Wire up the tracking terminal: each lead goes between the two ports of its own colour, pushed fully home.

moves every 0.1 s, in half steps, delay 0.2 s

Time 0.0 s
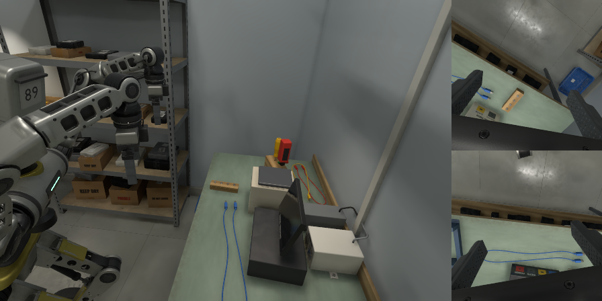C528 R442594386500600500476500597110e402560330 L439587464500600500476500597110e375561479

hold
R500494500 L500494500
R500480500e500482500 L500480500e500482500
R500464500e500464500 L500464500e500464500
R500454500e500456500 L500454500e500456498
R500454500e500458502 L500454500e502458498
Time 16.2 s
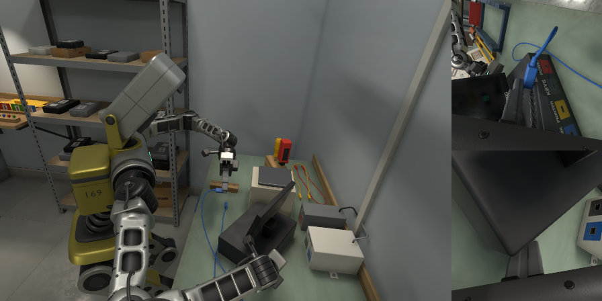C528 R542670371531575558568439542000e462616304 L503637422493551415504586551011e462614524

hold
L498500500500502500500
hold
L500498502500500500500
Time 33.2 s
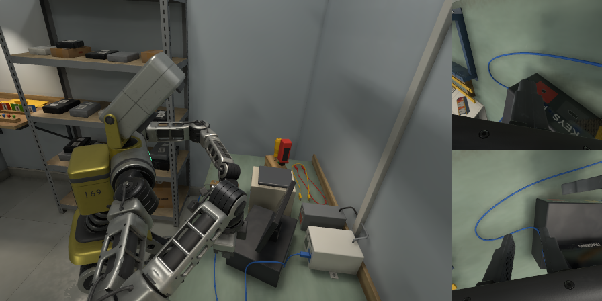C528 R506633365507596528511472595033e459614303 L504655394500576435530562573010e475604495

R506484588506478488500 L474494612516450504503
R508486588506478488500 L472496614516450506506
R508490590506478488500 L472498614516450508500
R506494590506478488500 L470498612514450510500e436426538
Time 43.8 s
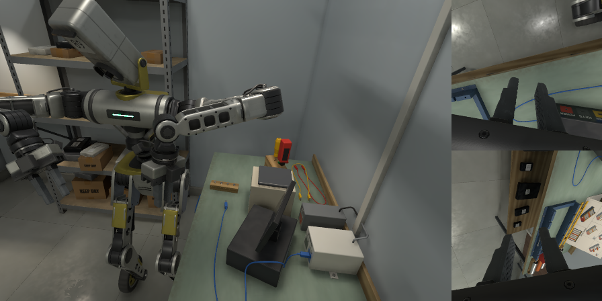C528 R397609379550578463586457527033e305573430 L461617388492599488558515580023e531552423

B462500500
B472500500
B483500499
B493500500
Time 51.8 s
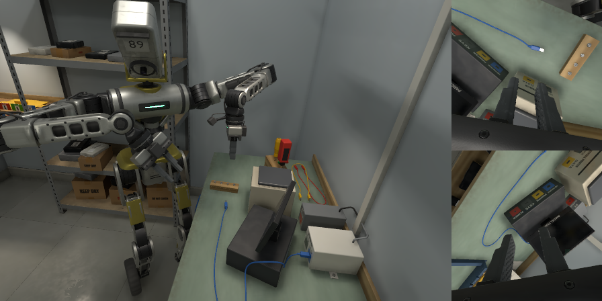C528 R466609404562578502552457574033e362573388 L511617450501599486496514599023e545552520

hold
E503500
E517500
E544499
E577499
E608499
E631499
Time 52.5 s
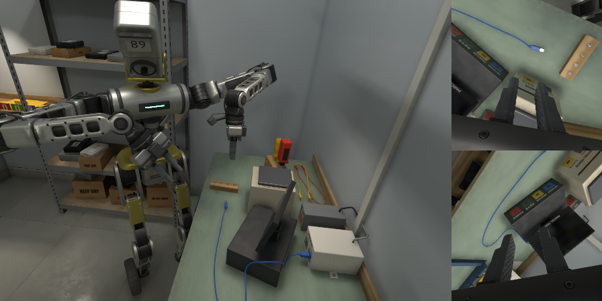C528 R466609404562578502552457574033e362573388 L511617450501599486496514599023e545552520

E645498
E648498
E640498
E621499
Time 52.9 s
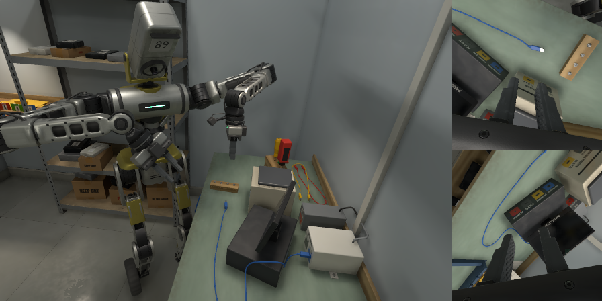C528 R466609404562578502552457574033e362573388 L511617450501599486496514599023e545552520

E593499
E558499
hold
hold
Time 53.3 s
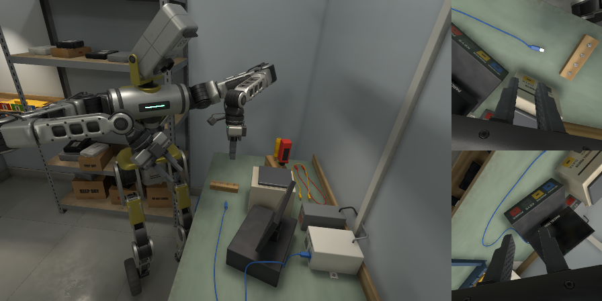C528 R466609404562578502552457574033e362573388 L511617450501599486496514599023e545552520

hold
hold
hold
hold
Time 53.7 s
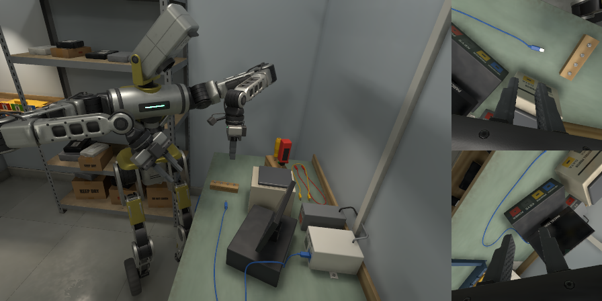C528 R466609404562578502552457574033e362573388 L511617450501599486496514599023e545552520

R513512502505494493500 L500512500502488500500e505508495
R527526505509488486500 L498526502502472500503e508518488
R542542506516484478500 L498540502504458501500e506512480
R551548508521480473500 L498546502504450501500e503508475
R550548506522482475500 L498550502504446501500e507520472
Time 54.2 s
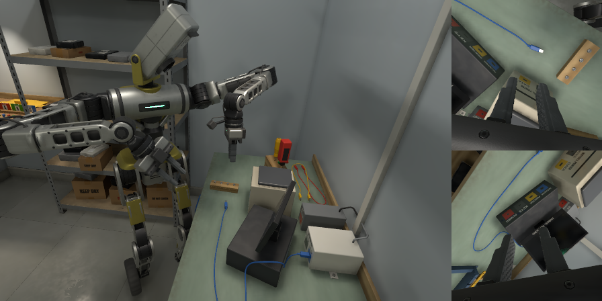C528 R472614405569572512541447574033e362579387 L510622450503599488478513597026e546555518

R544542506520484480500 L496552503505444503500e507524472
R534532506515488485500 L497550505505444503500
R521522504510492490500 L497550505505446503500
R511510502505496493500 L496550503503446504500e503524475
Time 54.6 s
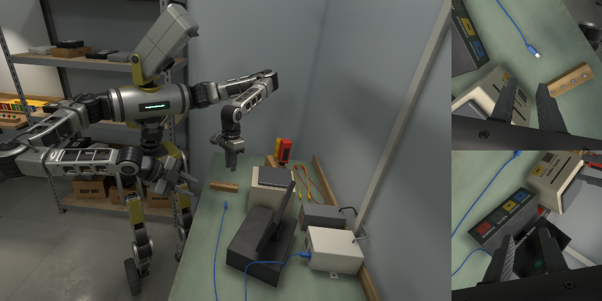C528 R480623406576558530524433570033e366589387 L510632451505600493445509583026e547558513

L496550503503444504503e506534480
L496550503503444504500
L496550503501444504500
L496550503501444504500
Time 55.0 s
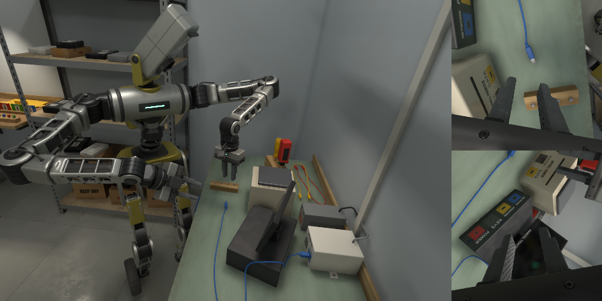C528 R483625407577554534520429568033e368594388 L509643452504600498415505553029e548563508

L496552503501446504500
L496554501501452504500
L496556501501458504500
L498550502500472502500e504540497
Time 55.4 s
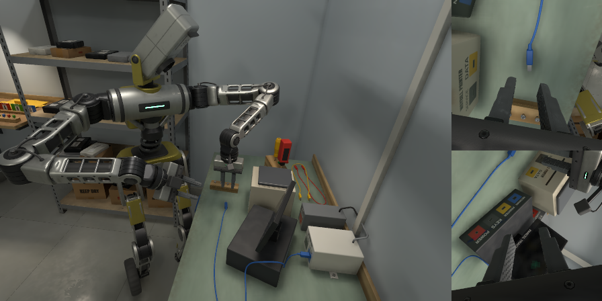C528 R482625407577554534520429568033e368594388 L508656452501600500401501511029e548571503

L500542500498486500500
L500524500
L500508500500500500500
L500500500
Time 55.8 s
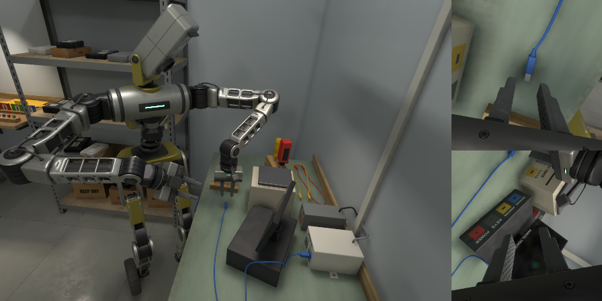C528 R483625407577554533520430568033e368594388 L508665452500600500400500497029e548577502

hold
L500500500
L498508500
L498518500
L498528500
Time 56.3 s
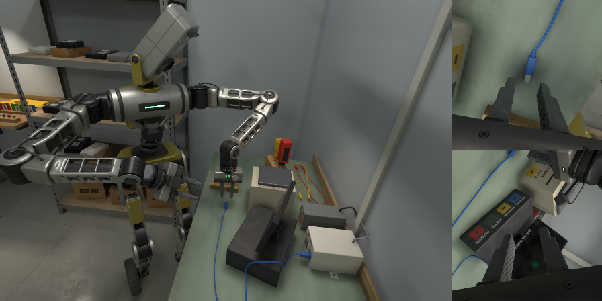C528 R482625407577554533520429568033e368594388 L508666452500600500400500497029e548578502

L498534500
L500532500
L500526500
L500518500
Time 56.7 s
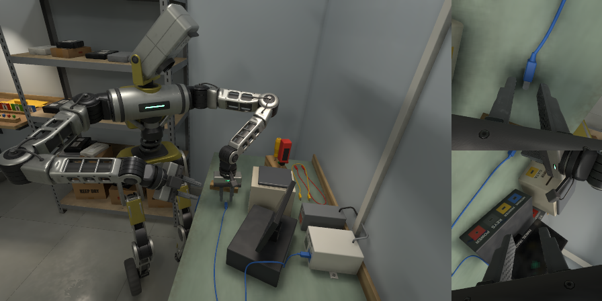C528 R482625407577554534520429568033e368594388 L508672452500600500400500497029e548580500

L500512500
L500506500
hold
hold
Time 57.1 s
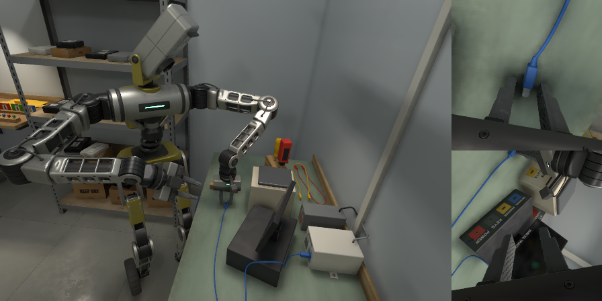C528 R482625407577554534520429568033e368594388 L508675452500600500400500497029e548583499

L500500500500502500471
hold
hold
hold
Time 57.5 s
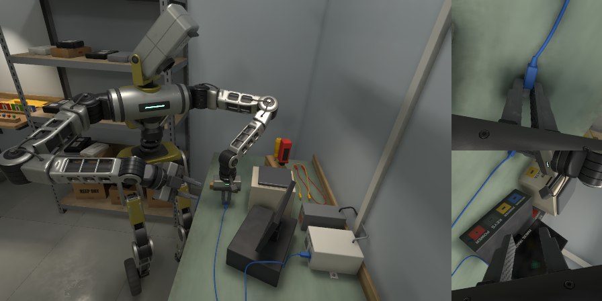C528 R482625407577554534520429568033e368594388 L508675452500600500400500498011e548583499

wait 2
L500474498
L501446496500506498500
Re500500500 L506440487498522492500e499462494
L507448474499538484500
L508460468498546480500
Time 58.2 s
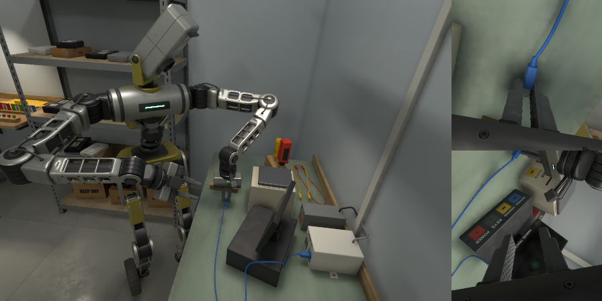C528 R482625407577554534520429568033e368594388 L508668451502600499400502502011e548578500

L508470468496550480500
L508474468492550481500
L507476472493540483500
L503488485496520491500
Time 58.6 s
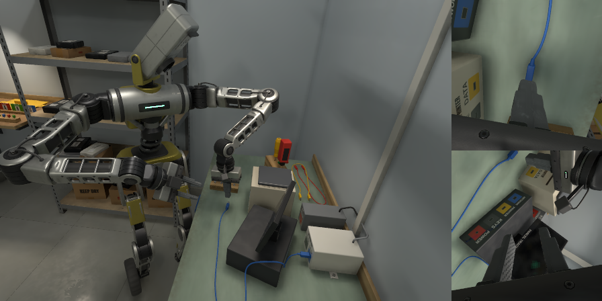C528 R482625407577554534520429568033e368594388 L510660445515599494408516536000e546572494

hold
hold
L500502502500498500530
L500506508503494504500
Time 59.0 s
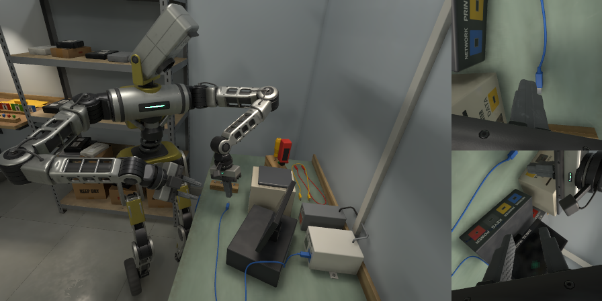C528 R482625407577554534520429568033e368594388 L510657442520597489415523548000e546571493

L501512514506486509500
L500520522507478515500
L499524529508474519500
L499524529506474519500
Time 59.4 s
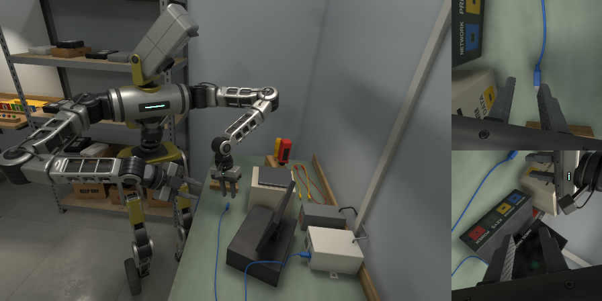C528 R482625407577554534520429568033e368594388 L510659444516598493411517542030e547573495

L500520522505476517500
L499516516505482513500
L500510510502488510500
L499504506
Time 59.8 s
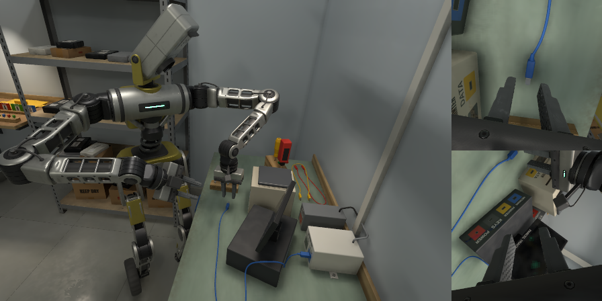C528 R482625407577554534520429568033e368594388 L510664450503600499403503525030e548576501

hold
L500500500
hold
L500502500
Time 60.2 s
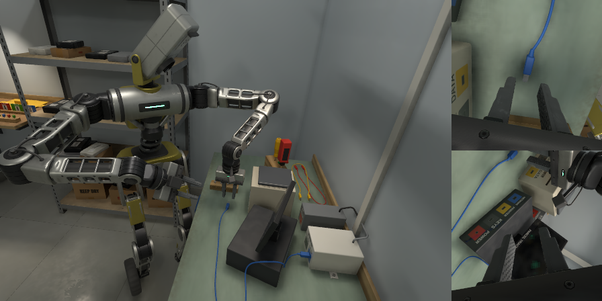C528 R482625406577554534520429568033e368594388 L510665451500600500402500522030e548577502

L500510500
L502518500
L502528500
L500534500
L500532500
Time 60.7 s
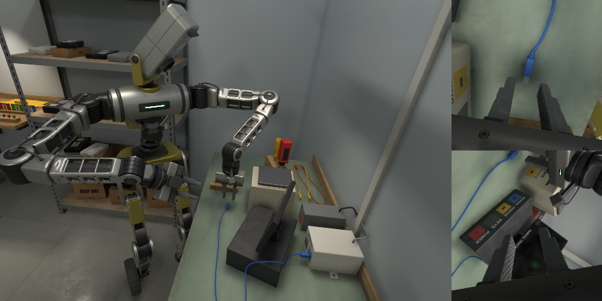C528 R482625407577554534520429568033e368594388 L510668451500600500402500522030e548579501

L500526502
L502520500e498502490
L500514500e498500492
hold
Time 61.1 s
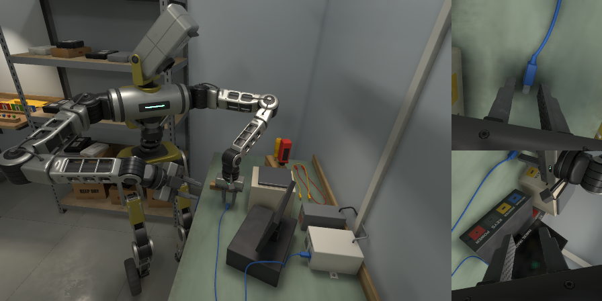C528 R482625407577554534520429568033e368594388 L510674451500600500402500522030e548581500

L500502500
hold
L500500500500500500470
hold
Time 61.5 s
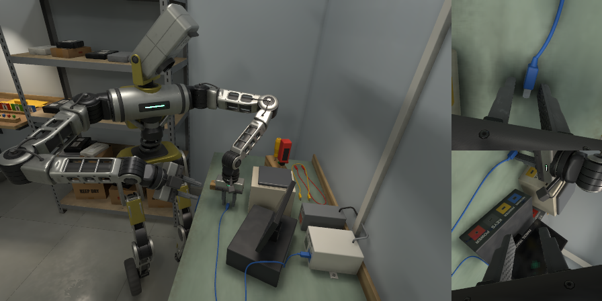C528 R482625407577554534520429568033e368594388 L511676451500600500402500522030e548582499

hold
hold
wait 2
L500474500
L498446498500504498500
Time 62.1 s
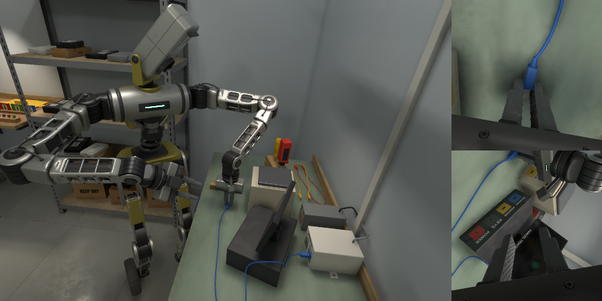C528 R482625407577554534520429568033e368594388 L510676451500600500402500522011e548582499

L489432498498522490500
L485432497495538483500
L484440493492544479500
L484452489490546480500e492466479
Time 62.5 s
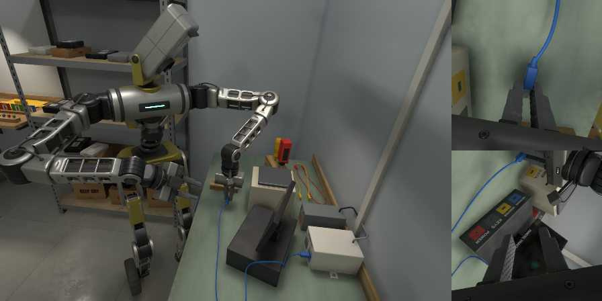C528 R482625407577554534520429568033e368594388 L509664450505600498406505532011e548575500

L490462480488548480500
L497466472488548482500
R507502505 L500468467487546484500
R516502509 L503470463483546485500
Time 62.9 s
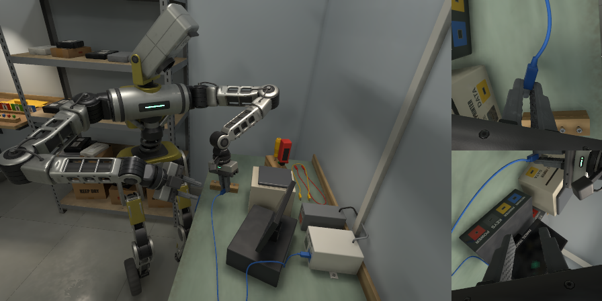C528 R482625407577554534520429568033e368594388 L507654447518597485425523562011e547569497

R523502512 L506472458481546487500
R527504513 L507472454482546489500e507506527
R529506515 L507474452480546490500
R530506517 L509476451478546492500
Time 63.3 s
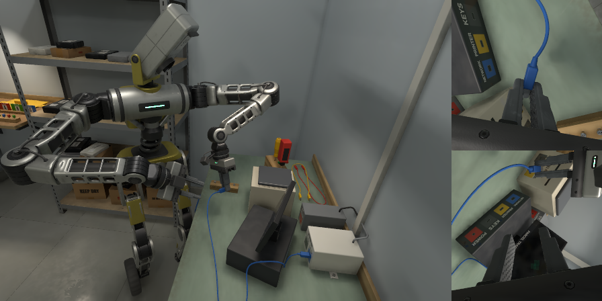C528 R486626409577554534520430568033e372594387 L507647438520592467453539580011e547568500

R530506517 L509474451478546494500
R529510515 L508474449479548496500
R529512513 L506476450477548498500e506516540
R527514513 L507476452478546500500
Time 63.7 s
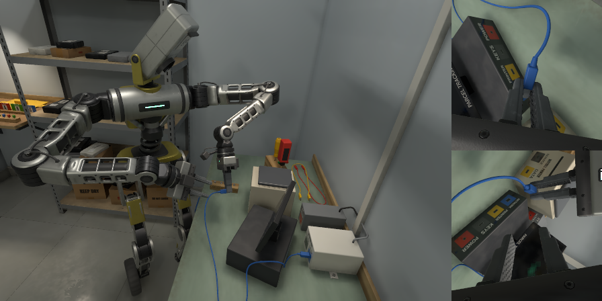C528 R493627412577554534520430568033e379595387 L509642428509584447485554583011e549568507

R525514511 L508478456480542502500
R520514510 L505480462482538501500
R513512506 L503486473486528503500e499504504
R509508504 L502488481490518502500e501508504
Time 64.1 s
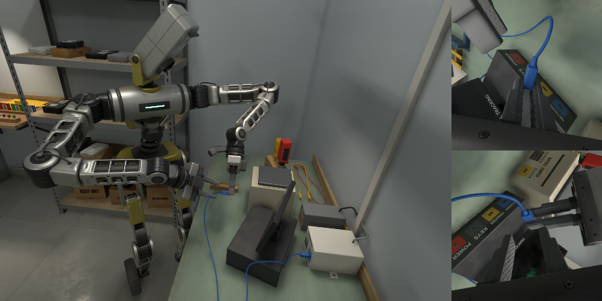C528 R498630415577554534520429568033e385597388 L510637417489575435512566574011e549569512

L500494490494510501500
hold
R500500500
hold
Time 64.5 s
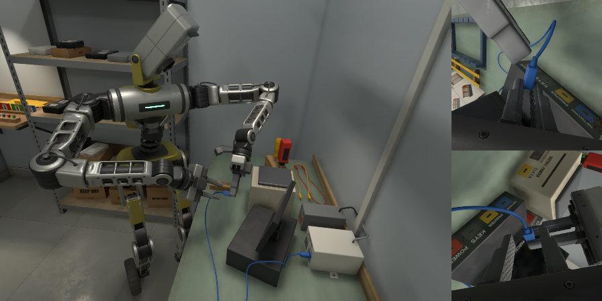C528 R500632416577554534520430568033e386597388 L511635414480570432520571568011e549570513

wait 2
R505504503
R511508506
R518514509502498502500
R522516510
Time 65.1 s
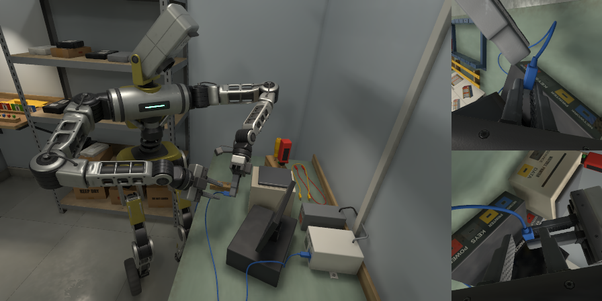C528 R501632416577554534520430568033e388598388 L511635414480571432519571568011e549570513

R520514508500498500500
R516512507
R511508506
R509506504
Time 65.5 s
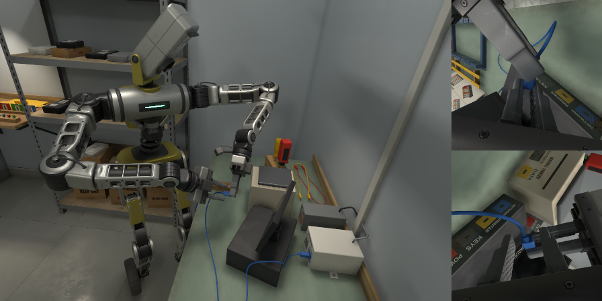C528 R505635418576554535519429568033e392600390 L511635414480571432519571568011e549570513

hold
hold
R500500500500500500467
hold
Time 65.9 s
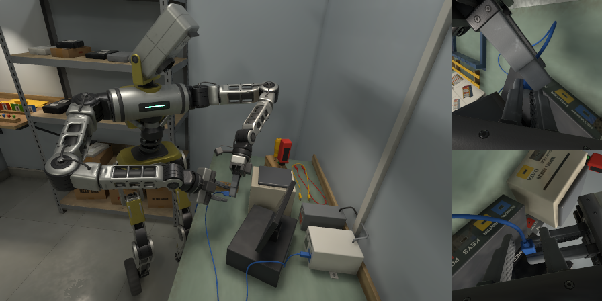C528 R507636419576554535519429568033e393600390 L511635414480571432519571568011e549570513

hold
hold
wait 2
L500498500500500500519
hold
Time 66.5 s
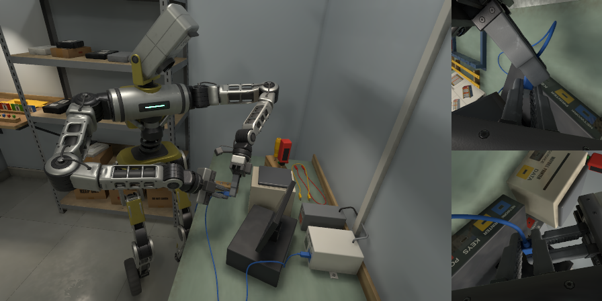C528 R507636419576554535519429568014e393600390 L511635414480571432519571568011e549570513

hold
hold
L504490509
L510472529502500500500e500500543
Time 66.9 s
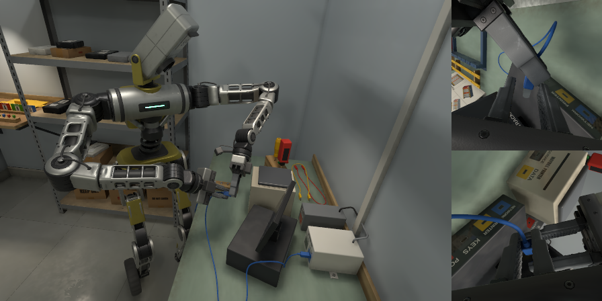C528 R507636419576554535519429568014e393600390 L511635414480571432519571568030e549570513

L525476532513504495500e498494533
L542502516533512490500e497482486
R511506496494502501500 L551528498548516485484
R533516490485504505500 L548540486551516482500
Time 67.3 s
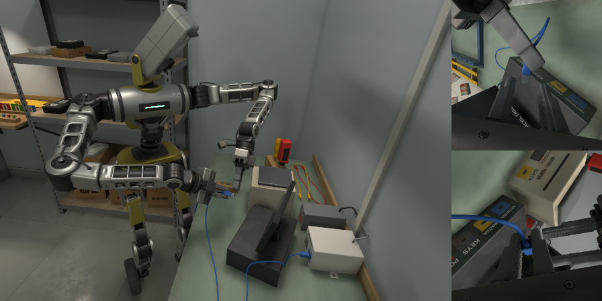C528 R507636419576554535519429568014e394600390 L516631419481579441525562575030e549568517

R544530495471506510500 L548546483551516480493
R542546508460510514500 L551550480551518478500
R529562523454512517500 L547552481544516477494
R512570540452514517500 L544558483539514478500
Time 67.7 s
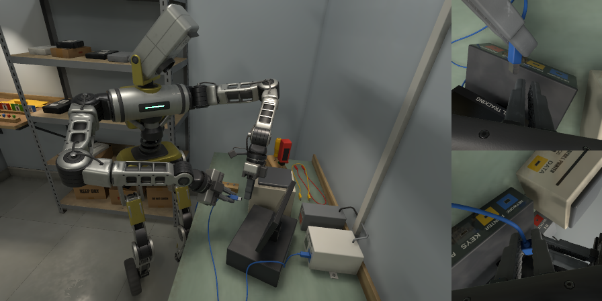C528 R514641418574563523525442577014e401597391 L526640416487596473540530587006e547565501

R498572551452514517500 L532558488528510484500
R491574557453514519500 L515552495515504491500
R495574550459512518500 L506540499
R509574535468510514500 L502528500
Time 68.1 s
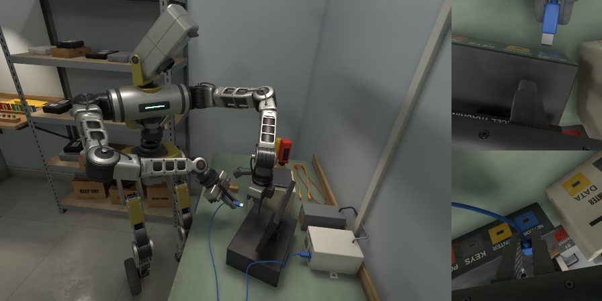C528 R516657427565575492539476589014e416597398 L534652413499600499550501587000e540569480

R519564515480506510500 L500520500
R522544500491502504500 L501518504
R517524493 L499520506
R509512494 L498530511
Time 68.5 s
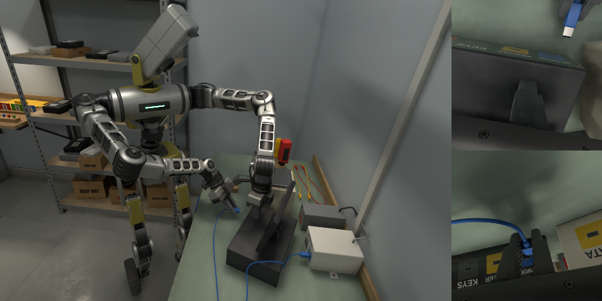C528 R519672433557577471546499589014e430605412 L534657413500600499550501587000e539572478

L496534513
L494538513
hold
hold
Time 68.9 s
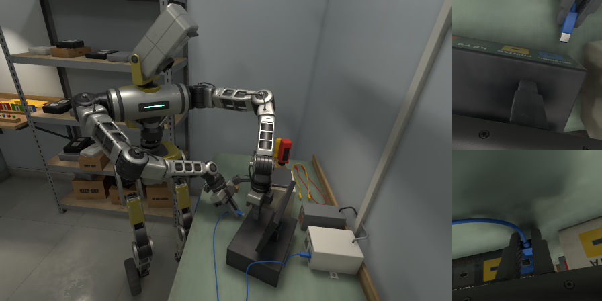C528 R520673433557577471545499589014e431606413 L534657413501600498550501587000e539572478

hold
hold
R504502497
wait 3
R505494483498500500500
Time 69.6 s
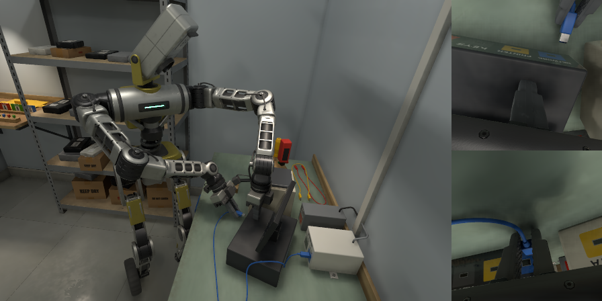C528 R520673432557577472545499589014e431606413 L534657413501600498550501587000e539572478

R508486470
R513490473
R515500485
R513502491
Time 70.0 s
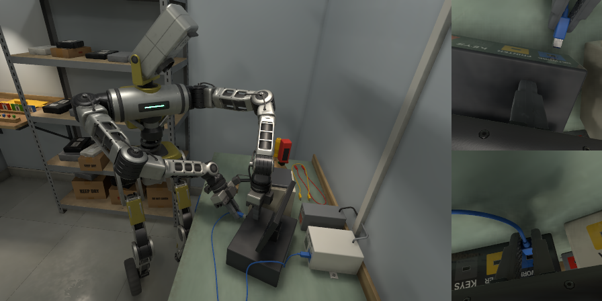C528 R521671428557577471545500589014e430604412 L534657413501600498550501587000e539572478

R511502494
R509502496
R509502496
R509502494
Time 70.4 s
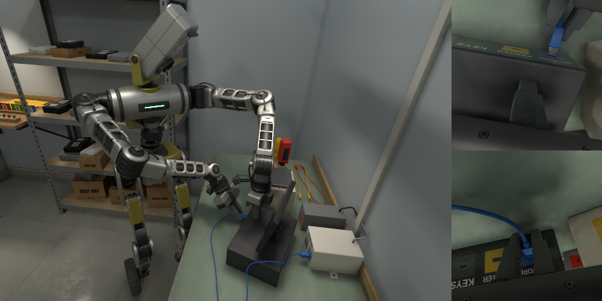C528 R523671427557577471545500589014e431604413 L534657413501600498550501587000e539572478

R511502494498500500500
R509502494
hold
hold
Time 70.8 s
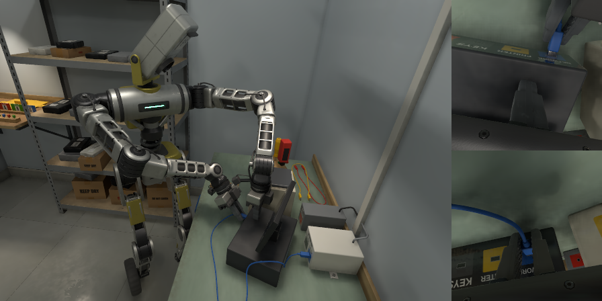C528 R524671426557576470546501589014e432604414 L534657413501600498550501587000e539572478

R509502492
R512500489
R514500489
R516500487498500498500
R517500482
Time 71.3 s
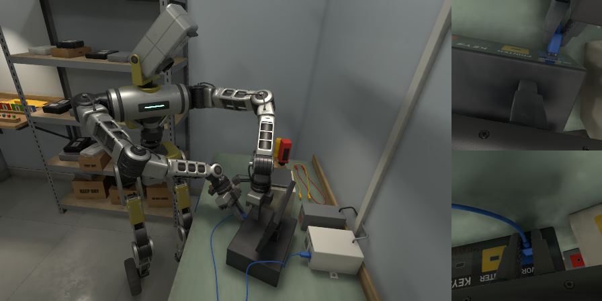C528 R525671426557577470545501589014e433604414 L534657413501600498550501587000e539572478

R517498482497500496500
R515498483
hold
hold
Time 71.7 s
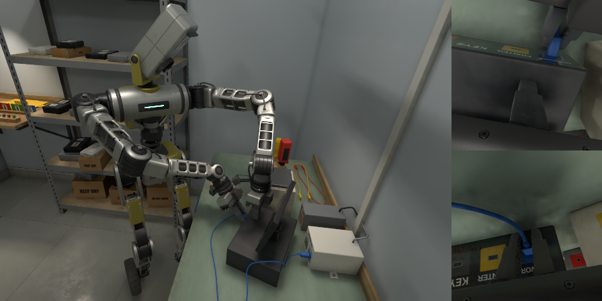C528 R526671425557577471545501589014e433604415 L534657413501600498550501587000e539572478

R505500495500500498500
R499502504500500500500
R497504507
hold
hold
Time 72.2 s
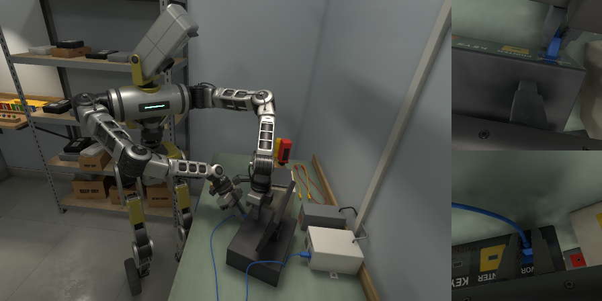C528 R526671425557576470545501589014e433604414 L534657413501600498550501587000e540572478

R497502507502500502516 L494534513
R501502504 L496516511e500500500
R502502502 L496490509e501486504
R503500495 L499460504e502476508
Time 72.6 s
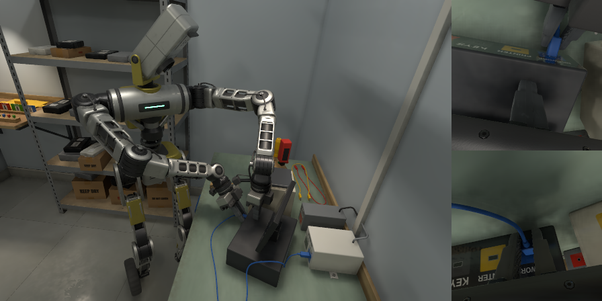C528 R526671426557577470545500589029e433604414 L534657413501600499550501587000e540572478

L503432493e500464510
L503440493e500472508
L503460495
L502480498
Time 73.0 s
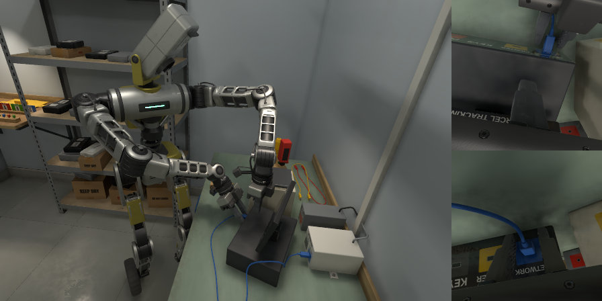C528 R526671426557577471545500589030e433604415 L534647413500600500550500587000e539566480

L500494500
hold
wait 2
R498502500
L500502500
